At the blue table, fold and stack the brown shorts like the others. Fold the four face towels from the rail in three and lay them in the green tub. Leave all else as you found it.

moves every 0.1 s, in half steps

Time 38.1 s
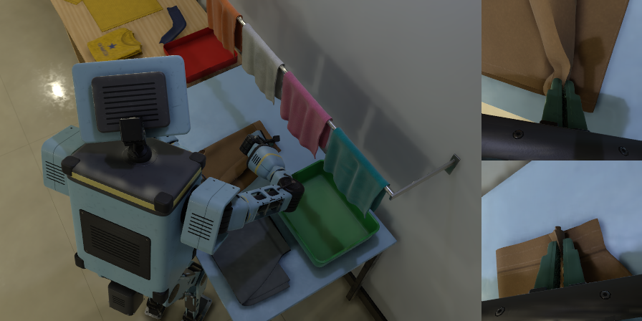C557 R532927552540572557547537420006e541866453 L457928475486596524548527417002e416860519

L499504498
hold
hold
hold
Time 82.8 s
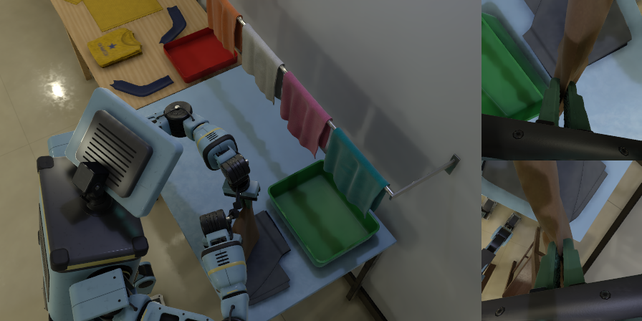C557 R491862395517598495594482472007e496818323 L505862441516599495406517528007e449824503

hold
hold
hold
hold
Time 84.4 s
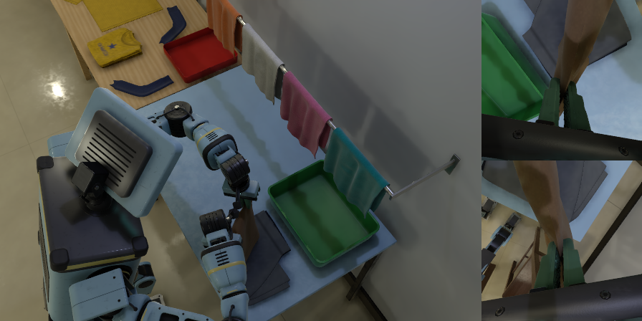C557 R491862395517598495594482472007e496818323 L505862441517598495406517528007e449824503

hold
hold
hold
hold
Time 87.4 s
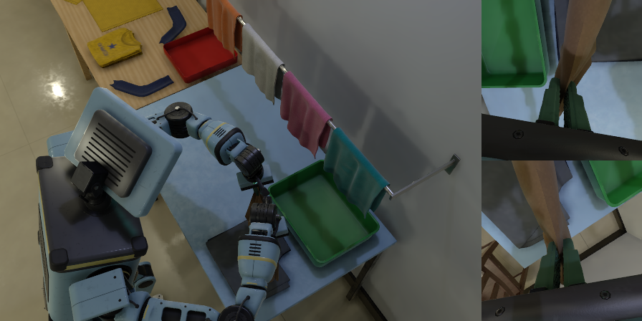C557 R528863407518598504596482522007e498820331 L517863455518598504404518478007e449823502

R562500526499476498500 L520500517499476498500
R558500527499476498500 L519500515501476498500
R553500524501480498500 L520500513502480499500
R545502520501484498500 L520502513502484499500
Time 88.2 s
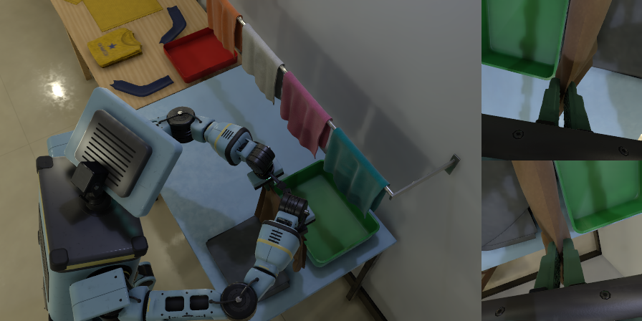C557 R549864418518598510587480546006e499821346 L526864460518598510414521454007e452823496

R529502514499490498500 L514504511500492500500
R517502510 L510504505500496500500
R512504507499498498500 L507502504
R510504505499496498500 L506502505500498500500
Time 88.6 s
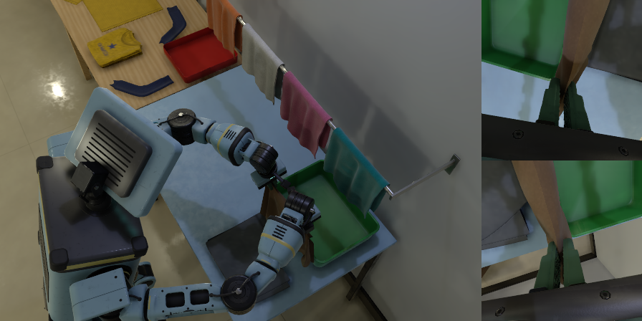C557 R553865420518598510585479549006e499821351 L528865462518598510415521451007e452823495

L503502503
hold
R500498500500500500500
hold
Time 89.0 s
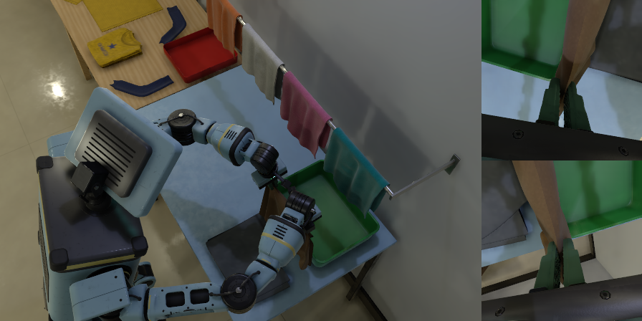C557 R553865420518598510585479549006e499821352 L529865462518598510415521451007e452823494

L501498502
hold
hold
hold
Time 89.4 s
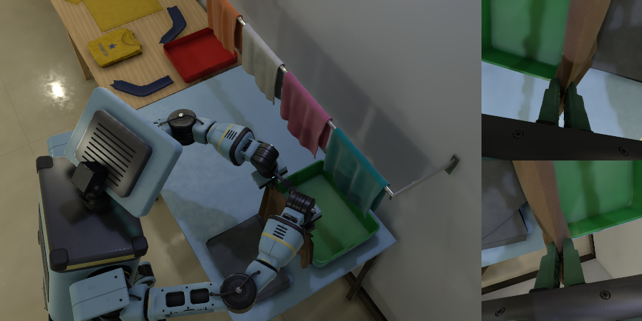C557 R553865420518598510585479549006e499821352 L529865462518598510415521451007e452823494

hold
hold
hold
hold
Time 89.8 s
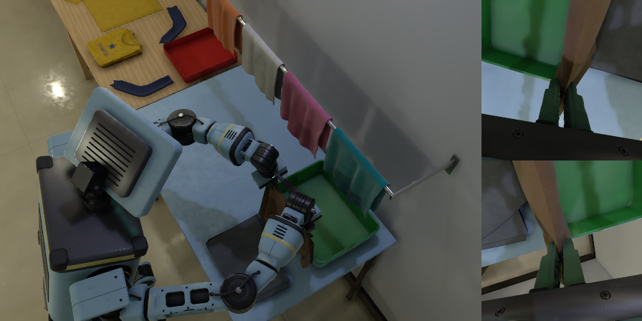C557 R553865420518598510585479549006e499821352 L529865462518598510415521451007e452823494

hold
hold
hold
hold
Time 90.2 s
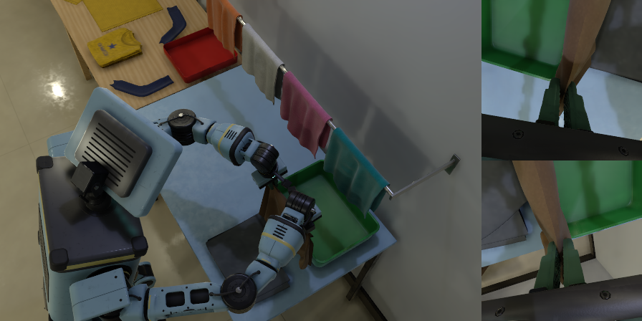C557 R553865420518598510585479549006e499821352 L529865462518598510415521451007e452823494

hold
hold
hold
hold
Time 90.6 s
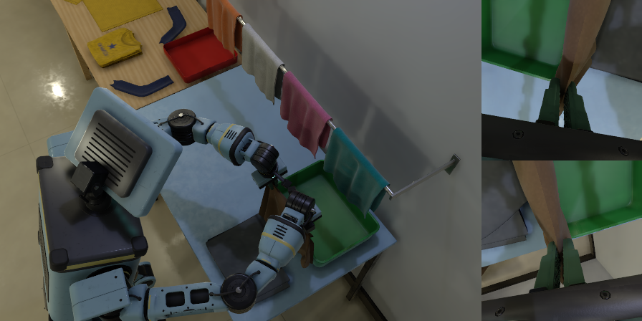C557 R553865420518598510585479549006e499821352 L529865462518598510415521451007e452823494

R492524494501500498500e503506480 L490524495501500498500
R482548489501500496500 L480548489503500495500e494522521
R472546481503500495500 L470546484503500495500
R467528478505500494500 L463528480503500495500
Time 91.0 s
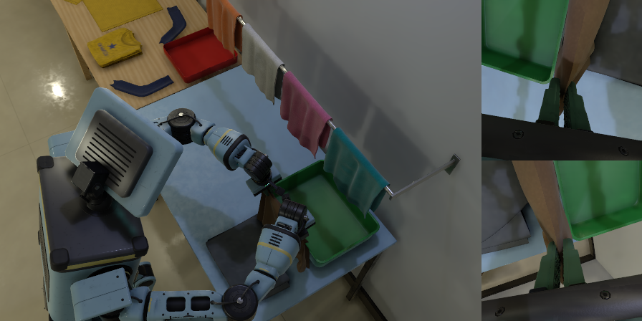C557 R549873418521597512584476549006e499825345 L524873459521597512416524451007e451827498

R460524476503498495500 L460524476503500495500
R460526476503498495500 L460526476503500495500
R463526480505500494500 L463526480503500495500
R465528481504500493500 L465528481505498494500
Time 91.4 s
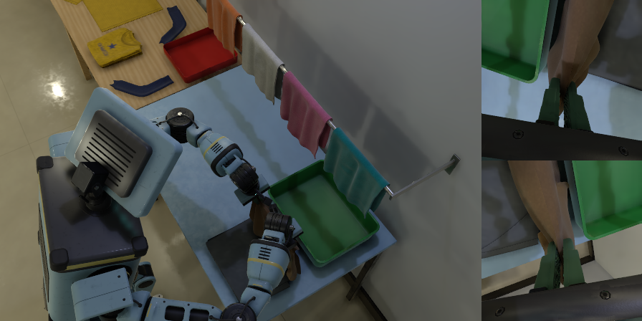C557 R541879413525596515583470548006e498828334 L516879455526596514418530452007e449831502

R467530480502500493500 L465530481505500494500
R467530480503500495500 L465530481505500494500
R467530480503500495500 L467530480503500495500
R467530480504500493500 L467532480503500495500e497512503
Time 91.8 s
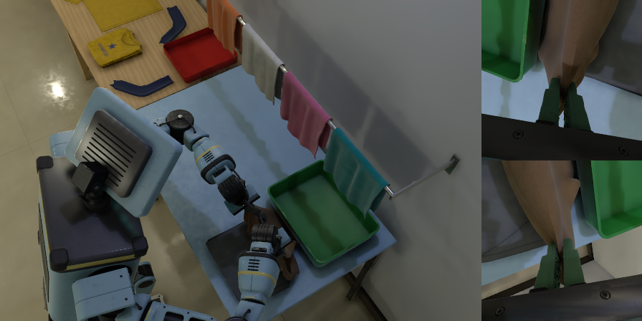C557 R533886409530594517581465547006e496832326 L509886450530594517419535453007e447835503

R465536479504498493500 L465534481504500493500
R465540479504498493500e487514462 L463538480506500492500
R464542477505500490500 L461542480506500492500
R465540479505500490500 L463540480506500492500
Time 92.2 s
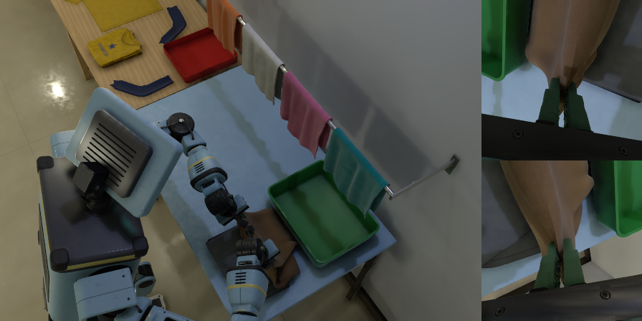C557 R526895404536591521578458546006e493836317 L501895446536591521422542454007e447839503

R463540480506500492500 L463540480506500492500
R462542478504500491500 L462542478504500493500
R462542478504500491500 L462542478504500491500
R465540479505500490500 L460542478505500490500
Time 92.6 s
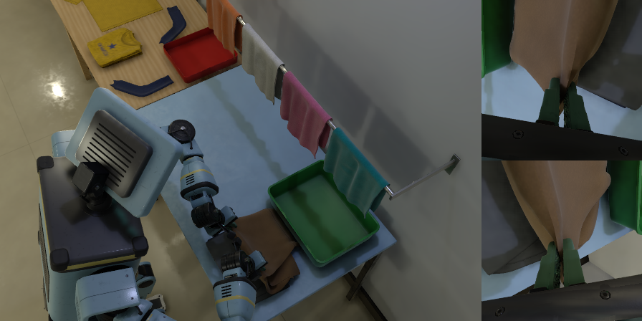C557 R517904399542587524575452544006e489842311 L493904441542587524425549456007e446846501

R465540479505500490500 L463540480506500492500e501522481
R467540480505500490500 L465538481506500492500
R467540480505500490500 L467538480506500492500
R467540480506500492500 L466540483506500492500
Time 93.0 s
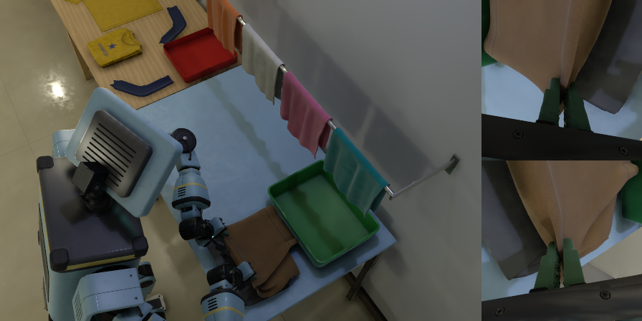C557 R510913395548583528572444542006e484848305 L485913436548583528428556458007e446851496

R467538480505500490500 L465538481505500490500
R467538480504500491500 L468536482504500491500
R475530484504500493500 L473530485504500493500
R480522489504500493500 L478524490505500494500
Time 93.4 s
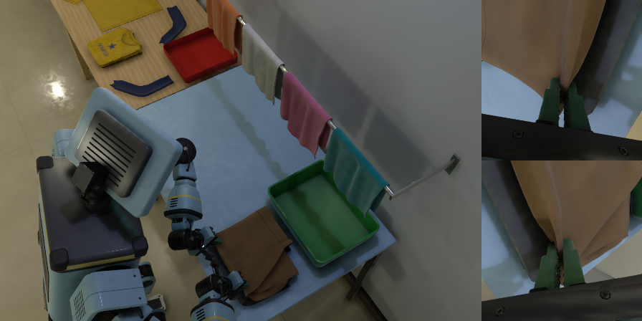C557 R504919391552579531569439540006e479853301 L480919433553579531432561460007e445858491

R483520490504500493500 L483520492505500494500
R485520490503500495500 L485520492503500495500
R490512493501500498500 L488512495
L493506498
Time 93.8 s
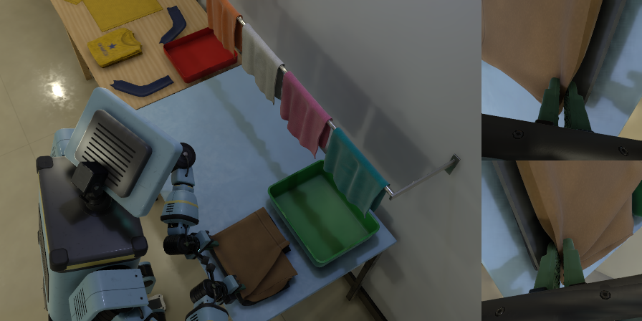C557 R502922390556576533566435538007e477855299 L477922432556576533435565461008e445861488

hold
hold
R504494501499500502522 L502494501499500502520
R509486504 L507484504e508484506
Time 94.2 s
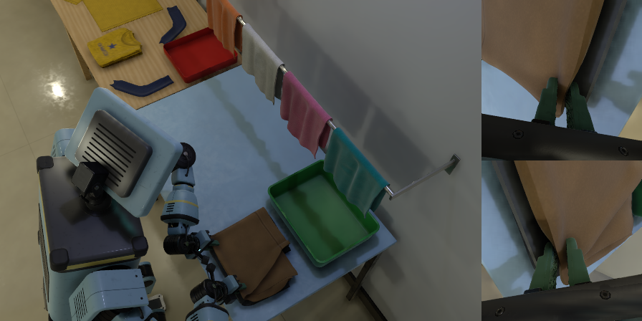C557 R502922390555576533566436538021e477855299 L478922432556576533435565461020e445861488

R510486505 L507486504
R502492501 L500494500
R488490493e501488496 L488490493501500502500
R473486487498500501500 L475484486499500502500
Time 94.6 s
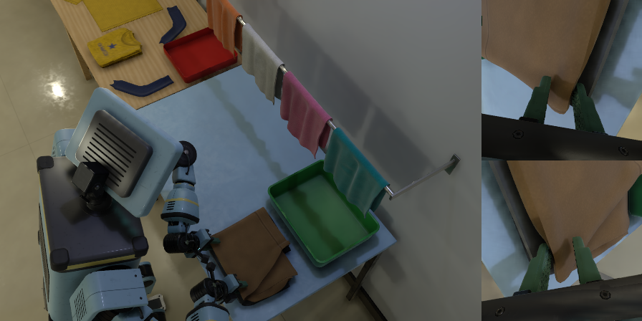C557 R501919389555577532566436539029e478854299 L476919431555577532434564461028e446859488

R470482482499500502500 L470484482499500502500
R469484480497500505500 L468484482499500502500
R470484482 L469482480499500502503
R473482485497500503508 L472482483497500505509
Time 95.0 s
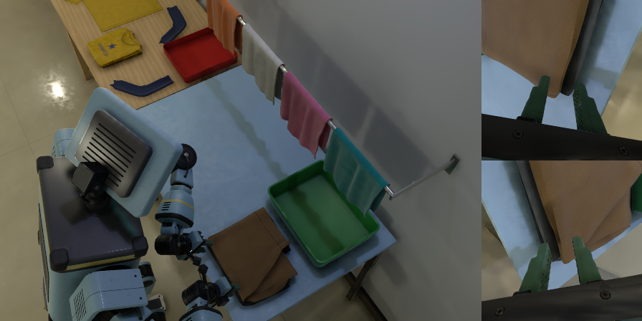C557 R494915385553579531568438540029e475851295 L469915427553579531432562460037e446860486

R485472492493500510500 L485472492493500512500
R500458500489500520509 L500458500489500520506e512464521
R506454505486500525500 L507454504488498522500e518442526
R506454505486500525507 L507454504486498525507e514442527
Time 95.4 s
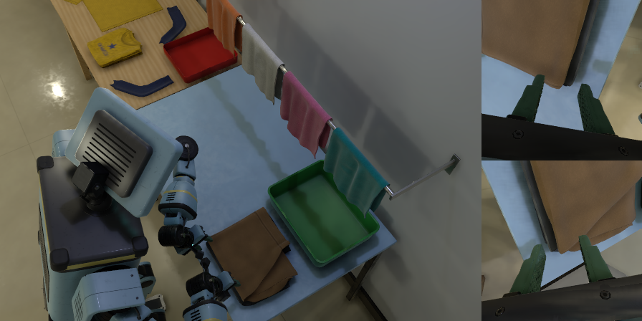C557 R494906385541588524576452545050e479846296 L469906427541588524425548455049e448853489

R507452502486500523500 L505452503486500525500e506456529
R507450504486500525510 L505450503486500525510
R513442509485500527500 L512442507484500525500
R517438510483500528510 L520436511483500528510
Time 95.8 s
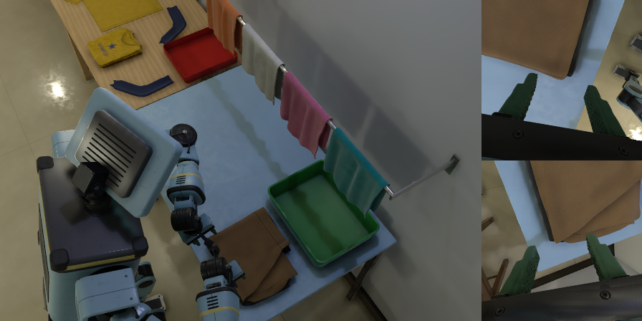C557 R496894386524596514583473549067e484838300 L471894428523596514417527451067e449846496

R518434511482500530500 L522432512483500528500
R518436511484500530500e529460544 L520438511485500527500
R510460507490500517500 L512462507490500517500
hold
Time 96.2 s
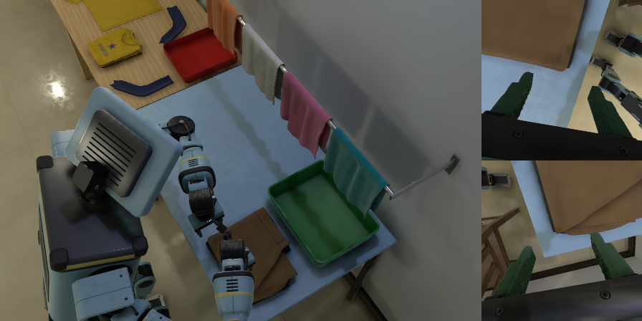C557 R499884388508600505586491551070e490830308 L474884430508600504414509450070e448840501

hold
R500500500 L499500498
B501500501
B505503511
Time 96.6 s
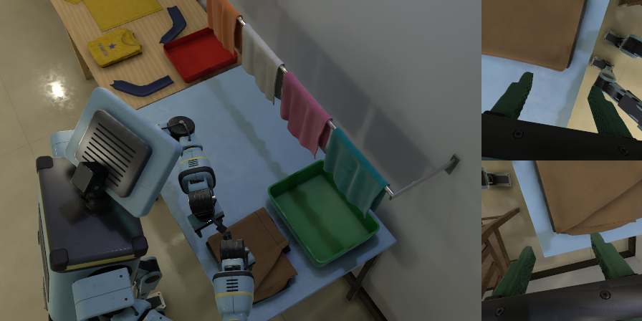C557 R499884388508600504586491551070e490830309 L474884430508600504414509449070e448841501

B510509528
B516514545
B519517553
B519517552
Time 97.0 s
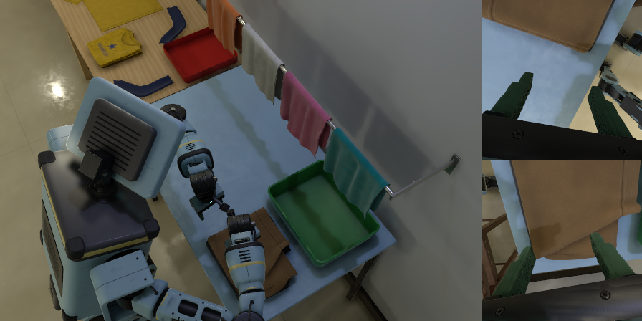C557 R504884413507600505578491562070e505830329 L474884451507600505422509438070e439841514

B515513541
B509507523
hold
L498498494
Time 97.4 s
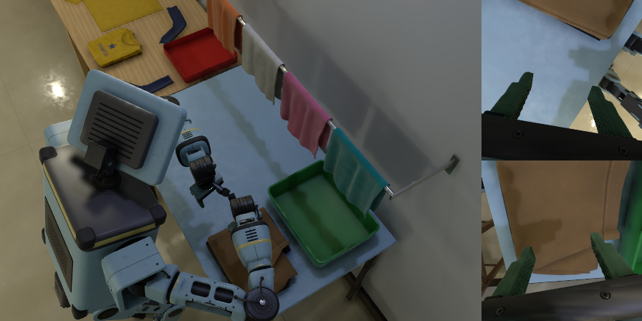C557 R506884424507600506574491567070e513830344 L473884460507600506426509433070e433841524

hold
hold
hold
hold
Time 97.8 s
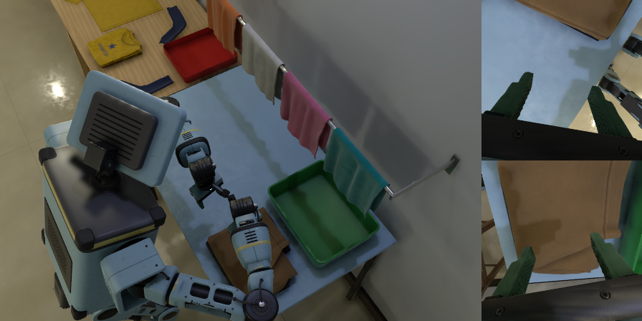C557 R505884423507600506574491567070e513830343 L473884459507600506426509434070e433841523

hold
hold
R509496522509506487500 L515496529509506489500
R517490545516510477497 L532490559516510477497
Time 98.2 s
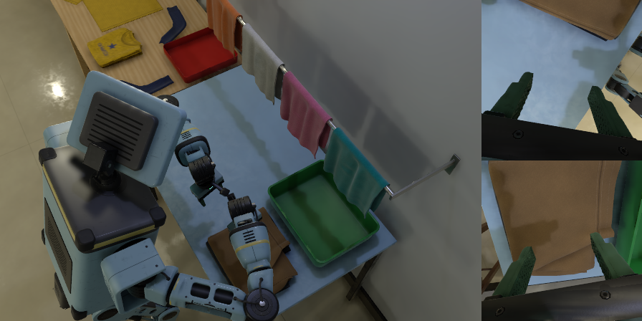C557 R507883426513599510575483564070e513830344 L475883463513599510425516436069e432840524

R518486553519512474500 L535488571519512472500
R519486553521514473500 L537486569521514471500
R519488551521512471500 L536486567521514471500
R519486551521512471497 L536486567519512474497
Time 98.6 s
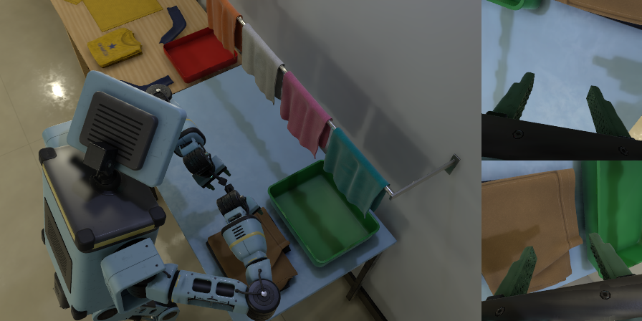C557 R511880438535591522574458552064e514832351 L483880479535591522425541448064e426835532

R519484551519512474500 L536486567519512474500
R520486548519512474500 L537486564521512471500
R526490540521508471500 L536490552520506469500
R532492532520502469500e500508515 L533492536518502470500e488496510
